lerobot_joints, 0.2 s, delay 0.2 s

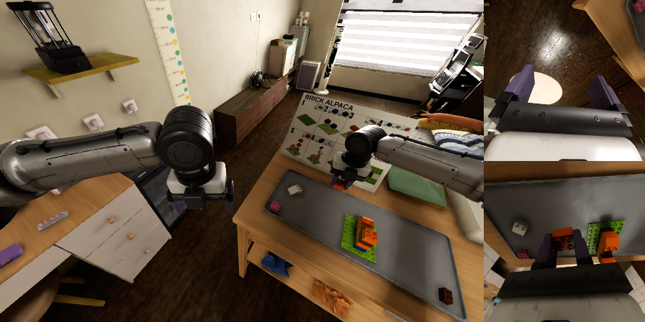R joints 106 45 -115 80 104 -80 57, 609 -338 119, 0 -1 -100, -44 -90 1, 30. L joints 107 30 -86 110 108 -97 82, 442 78 252, 0 0 -100, 0 -100 0, 94. Torso joints 296. Base. Camera 242 0 571, 72 0 -69, 0 -100 0
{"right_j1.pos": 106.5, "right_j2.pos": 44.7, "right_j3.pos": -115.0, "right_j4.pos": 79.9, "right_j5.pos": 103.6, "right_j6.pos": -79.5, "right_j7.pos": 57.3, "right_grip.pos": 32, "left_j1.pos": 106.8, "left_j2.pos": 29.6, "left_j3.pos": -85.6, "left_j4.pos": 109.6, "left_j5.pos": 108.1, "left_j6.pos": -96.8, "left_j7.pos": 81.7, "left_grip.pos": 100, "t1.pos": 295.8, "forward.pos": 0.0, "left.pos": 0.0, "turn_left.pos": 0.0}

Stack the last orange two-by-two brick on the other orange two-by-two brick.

{"right_j1.pos": 116.2, "right_j2.pos": 60.3, "right_j3.pos": -115.6, "right_j4.pos": 104.3, "right_j5.pos": 101.9, "right_j6.pos": -84.9, "right_j7.pos": 69.3, "right_grip.pos": 20, "left_j1.pos": 106.9, "left_j2.pos": 29.5, "left_j3.pos": -85.6, "left_j4.pos": 109.6, "left_j5.pos": 108.2, "left_j6.pos": -96.8, "left_j7.pos": 81.7, "left_grip.pos": 100, "t1.pos": 295.6, "forward.pos": 0.0, "left.pos": 0.1, "turn_left.pos": 0.0}
